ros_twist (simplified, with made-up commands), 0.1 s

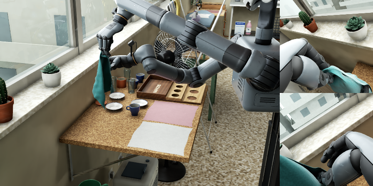R 721 -124 278, 70 54 -47, 59 -81 -6, 21, tips 17 28 124, 25 65 125, 6 65 124, -14 66 121. L 694 -53 391, 7 -6 -100, -69 -72 -1, 0, tips 16 -40 124, 24 -50 125, 6 -45 123, -13 -48 121. Base. Camera 448 1346 794, 6 -92 -39, -100 -7 0

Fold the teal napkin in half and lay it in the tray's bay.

right_twist: {linear: {x: 0.003, y: 0.001, z: -0.011}, angular: {x: 0.18, y: 0.09, z: 0.33}}
right_gripper: {position: 0.021}
right_thumb: {thumb_x: 0.000, thumb_y: 0.000, thumb_z: 0.000}
right_index: {index_x: 0.000, index_y: 0.000, index_z: 0.000}
right_middle: {middle_x: 0.000, middle_y: 0.000, middle_z: 0.000}
right_ring: {ring_x: 0.000, ring_y: 0.000, ring_z: 0.000}
left_twist: {linear: {x: 0.000, y: 0.000, z: 0.000}, angular: {x: 0.00, y: 0.00, z: 0.00}}
left_gripper: {position: 0.000}
left_thumb: {thumb_x: 0.000, thumb_y: 0.000, thumb_z: 0.000}
left_index: {index_x: 0.000, index_y: 0.000, index_z: 0.000}
left_middle: {middle_x: 0.000, middle_y: 0.000, middle_z: 0.000}
left_ring: {ring_x: 0.000, ring_y: 0.000, ring_z: 0.000}
cmd_vel: {linear: {x: 0.000, y: 0.000}, angular: {z: 0.00}}
